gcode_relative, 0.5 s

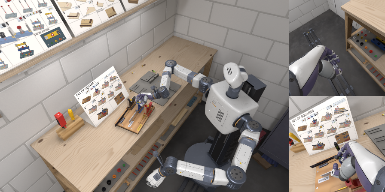R 572 -359 132, 81 19 -55, 16 -98 -10, 13, tips 18 28 107, 17 68 110, 6 44 74, -10 40 66, -22 39 60. L 690 153 28, -13 -40 -91, -94 -25 24, 18, tips 15 -31 124, 21 -64 125, 4 -63 125, -12 -64 122, -27 -66 110. Base. Camera 951 637 1253, -29 -66 -70, -91 41 -1

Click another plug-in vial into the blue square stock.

T1 G91 G1 X3.0 Y-18.7 Z-6.9 A0.0 B0.0 C0.0 S7.7
T1 M100 (thumb) 0.0 3.1 -1.0
T1 M100 (index) 1.7 -5.3 -3.0
T1 M100 (middle) 0.0 0.0 -4.5
T1 M100 (ring) 0.4 0.7 -4.8
T1 M100 (little) 0.7 0.0 -3.2
T2 G91 G1 X0.0 Y0.0 Z0.0 A0.0 B0.0 C0.0 S18.3
